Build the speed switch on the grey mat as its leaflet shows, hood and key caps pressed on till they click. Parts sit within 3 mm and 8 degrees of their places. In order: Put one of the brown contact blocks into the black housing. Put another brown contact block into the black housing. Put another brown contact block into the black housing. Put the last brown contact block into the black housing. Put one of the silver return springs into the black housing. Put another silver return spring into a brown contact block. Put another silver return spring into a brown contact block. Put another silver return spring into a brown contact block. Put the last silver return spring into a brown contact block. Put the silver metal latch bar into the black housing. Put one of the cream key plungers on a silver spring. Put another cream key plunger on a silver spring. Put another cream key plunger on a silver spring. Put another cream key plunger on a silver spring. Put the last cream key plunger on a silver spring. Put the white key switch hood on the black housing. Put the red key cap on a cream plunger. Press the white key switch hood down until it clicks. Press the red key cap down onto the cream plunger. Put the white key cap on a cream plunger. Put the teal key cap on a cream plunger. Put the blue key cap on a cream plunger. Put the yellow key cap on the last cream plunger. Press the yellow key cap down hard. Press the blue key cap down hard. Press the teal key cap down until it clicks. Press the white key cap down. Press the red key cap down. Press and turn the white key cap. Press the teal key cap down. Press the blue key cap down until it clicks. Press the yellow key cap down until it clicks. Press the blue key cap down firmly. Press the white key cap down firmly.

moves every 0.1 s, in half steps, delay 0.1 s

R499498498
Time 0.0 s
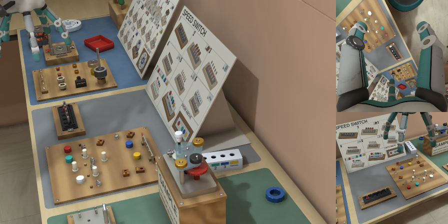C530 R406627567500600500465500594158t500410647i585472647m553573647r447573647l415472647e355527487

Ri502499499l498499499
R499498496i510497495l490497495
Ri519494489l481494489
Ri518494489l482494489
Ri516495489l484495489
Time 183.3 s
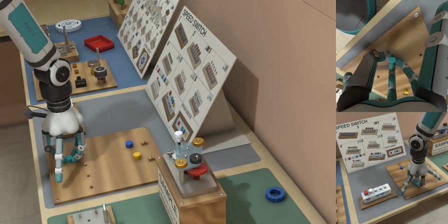C530 R419704554501600499596500527016t500483648i611464630m510513648r491513648l387463629e386552516

Rt500509494i496501504m495494494r505493494l506502505
R497496499i494502505l506502505
R497486499i494502505r504494496l506502505
R497472503i495502504m496494497l506502505
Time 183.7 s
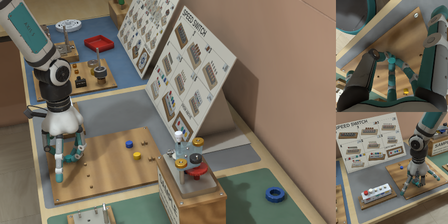C530 R419703554501600499596500527015t500484646i605466636m509512646r491512646l394465635e385552516

R493460525i495502504l506502505
R489452552l506502504
R487458576l505502504
R483466592
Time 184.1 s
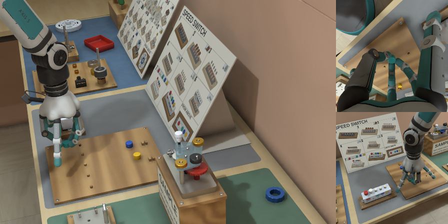C530 R418695562501600499596499527015t500484646i601467639m509512646r491512646l400467640e381549515

R482472600l504501502
R481474605r505495497l500500499
R480478607
R479478605
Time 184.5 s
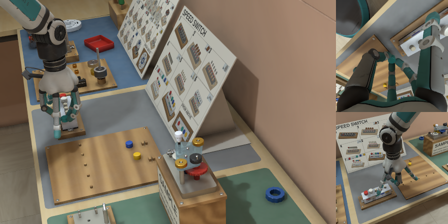C530 R413688589501600499596500527015t500484646i600468640m509512646r491512646l405469643e376555525

R483482596
R485488583
R490498554
R494508527
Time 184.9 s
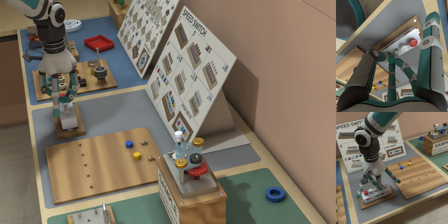C530 R410686606501600499596500527015t500484646i600468640m509512646r491512647l405469643e374561532

hold
R498502501
R499498498
hold
hold
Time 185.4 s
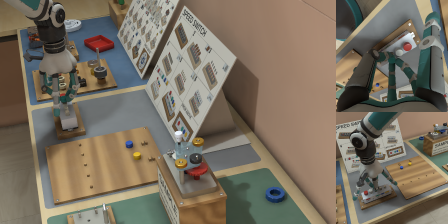C530 R410688609501600499596500527015t500484646i600468640m509512646r491512647l405469643e374564534

R499502496503500501500
R499508496
R499510496
R499508498
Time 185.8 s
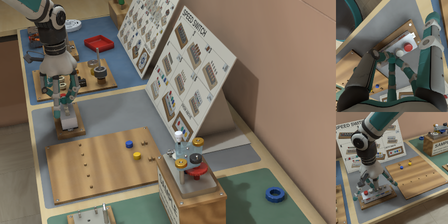C530 R410689608500600500596500527015t500484646i600468640m509512646r491512647l405469643e375564534

R499508498
R499508496
R499504496
hold
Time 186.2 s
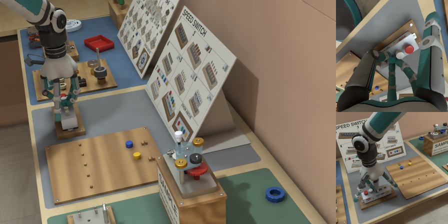C530 R410691608500600500596500527015t500484646i600468640m509512646r491512647l405469643e375565535

hold
Rt500506497m497496497r503496497l496499498
R499500498t500502499m499499499r501499499l499500499
Rt500499500m500501500r500501500l501500500
Rr500501500
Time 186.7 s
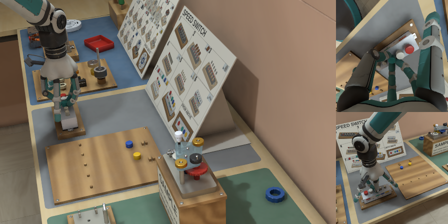C530 R410691608500600500596500527016t500484646i600468640m509513646r491513646l404469643e375566535

Rt500499500m501501500r499501500l500500501
Rt500499500l498500499
Rt500496500i502499498m503504500r497504500l496499498
R499494496t500492500i506498495m505506500r495506500l491497494
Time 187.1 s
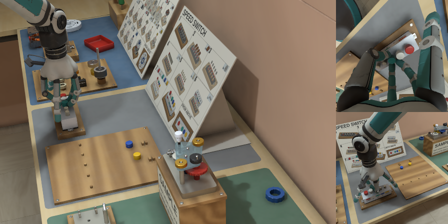C530 R410692608500600500596500527019t500481646i600468640m510514647r490514647l405469643e375566535

R501482496t500490500i508497493m506508500r494508500l489496492
R508470491t500492500m505507500r495507500l492497494
R531472471t500496500l493498494
R557478448i505499496m502503500r498503500l495498495
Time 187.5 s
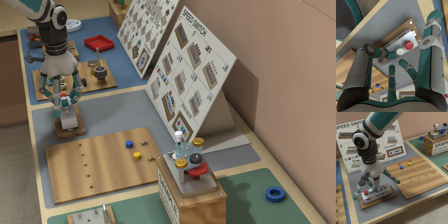C530 R412688607500600500596500527039t500471646i603466638m516522646r484522646l394466635e375564534

R577492431i511497491
R585504426l493498493
R589514423
R589514423i504499496
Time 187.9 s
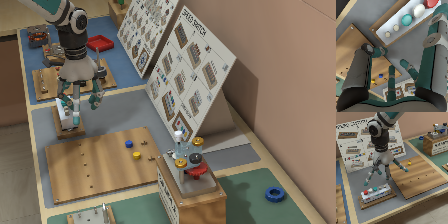C530 R429687592500600501596500527043t500471646i610464632m517524646r483524646l393465634e382561527

R588514421i502499498l494498494
R588514421i502499498l496498496
R584516427
R573516439l496499496
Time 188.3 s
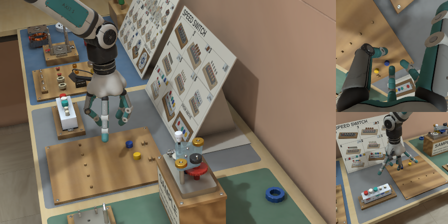C530 R449691575499600501596500527043t500471646i612464630m518524646r483524646l390464632e393562520

R548518459
R522518478
R505512490l498499498
hold
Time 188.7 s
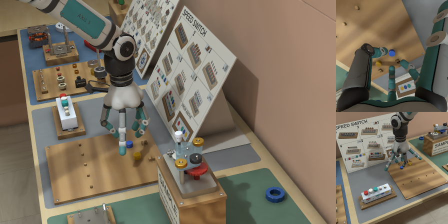C530 R458696568499600500596500527043t500471646i613463629m518524646r483524646l390464631e400566517

hold
Rl497499497
R499500498t500501500m499499500r501499500l498499498
R499510498t500505500m497496500r503496500
R499522498
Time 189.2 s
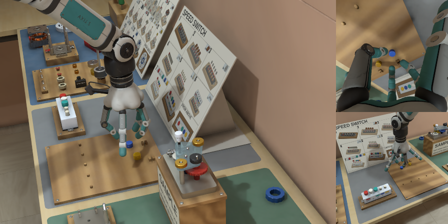C530 R459696568500600500596500527042t500471646i613463629m517523646r483523646l389464631e400566517

R500528500t500505500m497496500r503496500
R497526499t500505500m497496500r503496500
R497518499t500505500m497496500r503496500
R499512496t500505500m497496500r503496500
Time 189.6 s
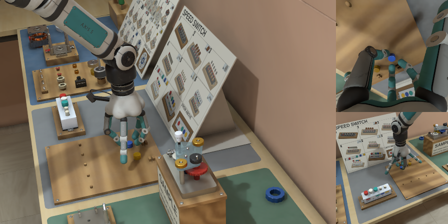C530 R459702568500600500596500527029t500478647i613463629m514519647r486519647l388463630e402570518

Rt500505500m497496500r503496500
Rt500505500m497496500r503496500
Rt500505500m497496500r503496500
R497498499t500505500m497496500r503496500
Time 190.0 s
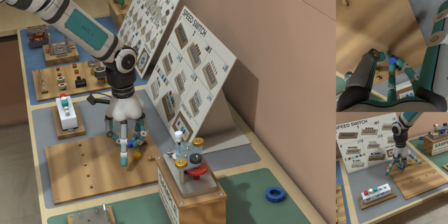C530 R459704568500600500596500527018t500484647i613463629m511514647r489514647l388463630e402571519

Rt500502499i499500500m498498499r502498499
Rt500505497i498501502m497496497r503496497l501500500
Rt500508495i495502505m495493495r505493495l504502504
R499496498t500509494i494502505l507502506
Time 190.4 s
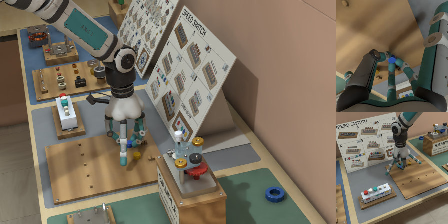C530 R458704568500600500596500527016t500485647i610464632m510513647r490513647l390464632e402571519

R497484499t500508495i493502506l506502505
R492470502i494502505l506502504
R474458517i496501503l505502503
R452452534l504502503
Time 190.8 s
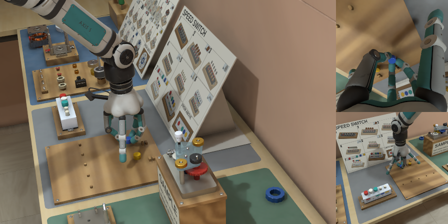C530 R457700569500600500596500527015t500485646i602467638m510513647r490513647l398467638e401569518

R431458547l506502504
R419466556l507502504
R413472562i499500501l504501502
R408476567500500500500l503501502
